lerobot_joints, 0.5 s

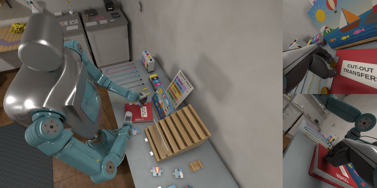R joints 41 27 -96 84 12 8 28, 324 54 38, 12 50 -86, 19 84 51, 0, tips 15 47 122, 24 52 126, 6 49 125. L joints 15 8 -37 90 -23 -91 82, 434 167 44, 0 0 -100, -68 -74 0, 31, tips 15 -24 124, 24 -70 125, 7 -70 125. Torso joints 475. Base. Camera 362 -462 1020, 6 59 -80, 100 -8 1
{"right_j1.pos": 40.7, "right_j2.pos": 26.9, "right_j3.pos": -95.6, "right_j4.pos": 84.1, "right_j5.pos": 12.2, "right_j6.pos": 7.5, "right_j7.pos": 28.0, "right_grip.pos": 0, "right_thumb_x.pos": 15.5, "right_thumb_y.pos": 47.2, "right_thumb_z.pos": 122.1, "right_index_x.pos": 24.2, "right_index_y.pos": 51.6, "right_index_z.pos": 125.9, "right_middle_x.pos": 5.5, "right_middle_y.pos": 49.1, "right_middle_z.pos": 125.1, "left_j1.pos": 15.3, "left_j2.pos": 7.7, "left_j3.pos": -37.1, "left_j4.pos": 89.7, "left_j5.pos": -22.5, "left_j6.pos": -91.1, "left_j7.pos": 81.9, "left_grip.pos": 33, "left_thumb_x.pos": 15.1, "left_thumb_y.pos": -23.6, "left_thumb_z.pos": 124.2, "left_index_x.pos": 23.8, "left_index_y.pos": -70.0, "left_index_z.pos": 125.4, "left_middle_x.pos": 6.6, "left_middle_y.pos": -69.7, "left_middle_z.pos": 124.9, "t1.pos": 474.9, "forward.pos": 0.0, "left.pos": 0.0, "turn_left.pos": 0.0}

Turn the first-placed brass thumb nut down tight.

{"right_j1.pos": 40.7, "right_j2.pos": 26.7, "right_j3.pos": -95.7, "right_j4.pos": 83.8, "right_j5.pos": 12.2, "right_j6.pos": 7.6, "right_j7.pos": 28.1, "right_grip.pos": 0, "right_thumb_x.pos": 16.1, "right_thumb_y.pos": 46.3, "right_thumb_z.pos": 121.7, "right_index_x.pos": 22.9, "right_index_y.pos": 46.8, "right_index_z.pos": 124.2, "right_middle_x.pos": 5.4, "right_middle_y.pos": 47.6, "right_middle_z.pos": 124.2, "left_j1.pos": 15.4, "left_j2.pos": 7.5, "left_j3.pos": -37.4, "left_j4.pos": 89.6, "left_j5.pos": -22.6, "left_j6.pos": -91.0, "left_j7.pos": 81.7, "left_grip.pos": 1, "left_thumb_x.pos": 18.1, "left_thumb_y.pos": -54.6, "left_thumb_z.pos": 114.0, "left_index_x.pos": 22.2, "left_index_y.pos": -52.7, "left_index_z.pos": 120.7, "left_middle_x.pos": 5.5, "left_middle_y.pos": -54.0, "left_middle_z.pos": 119.7, "t1.pos": 474.8, "forward.pos": 0.2, "left.pos": 0.0, "turn_left.pos": 0.0}
